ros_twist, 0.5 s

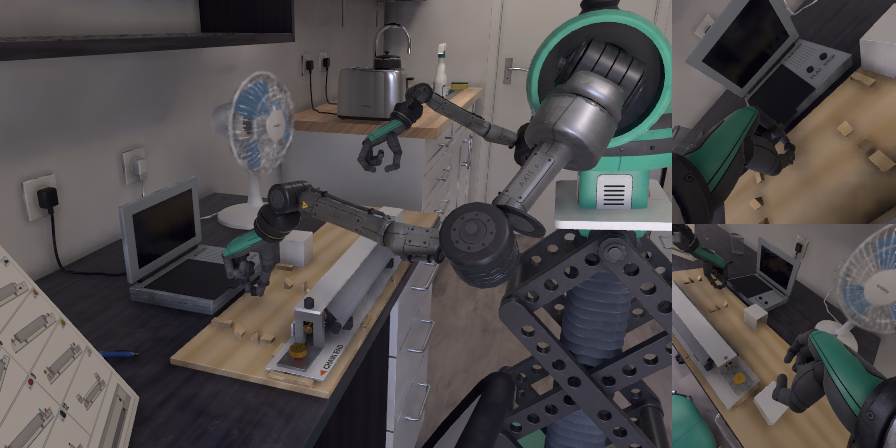R 466 -169 171, -15 31 -94, 91 42 -1, 9, tips 17 30 107, 18 65 108, 6 43 74, -10 40 66, -22 39 59. L 583 271 47, -1 0 -100, -99 17 1, 4, tips 15 -33 124, 16 -60 126, 7 -44 68, -10 -40 61, -21 -39 55. Base. Camera 98 1131 511, 33 -89 -33, -94 -35 0

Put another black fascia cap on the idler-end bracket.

right_twist: {linear: {x: 0.000, y: 0.000, z: 0.000}, angular: {x: 0.00, y: 0.00, z: 0.00}}
right_gripper: {position: 0.009}
right_thumb: {thumb_x: 0.000, thumb_y: 0.000, thumb_z: 0.000}
right_index: {index_x: 0.000, index_y: 0.000, index_z: 0.000}
right_middle: {middle_x: 0.000, middle_y: 0.000, middle_z: 0.000}
right_ring: {ring_x: 0.000, ring_y: 0.000, ring_z: 0.000}
right_little: {little_x: 0.000, little_y: 0.000, little_z: 0.000}
left_twist: {linear: {x: -0.093, y: -0.181, z: 0.064}, angular: {x: 0.00, y: 0.00, z: 0.00}}
left_gripper: {position: 0.000}
left_thumb: {thumb_x: 0.001, thumb_y: -0.011, thumb_z: -0.003}
left_index: {index_x: 0.001, index_y: 0.009, index_z: -0.004}
left_middle: {middle_x: 0.000, middle_y: -0.002, middle_z: -0.005}
left_ring: {ring_x: 0.001, ring_y: -0.003, ring_z: -0.007}
left_little: {little_x: -0.001, little_y: -0.004, little_z: -0.005}
cmd_vel: {linear: {x: 0.000, y: 0.000}, angular: {z: 0.000}}
